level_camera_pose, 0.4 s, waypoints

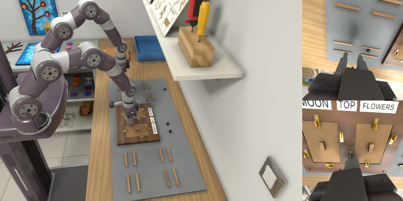R -89 867 891, 0 100 0, 38 0 -93, 2. L -157 801 1219, 1 100 0, 17 0 -99, 32. Base. Camera 1709, 2 62 78, 100 -3 0
R478717473500600500538500407002 L461700555501600500517500401032 B500500500

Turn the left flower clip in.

R480718471500600499597500474000
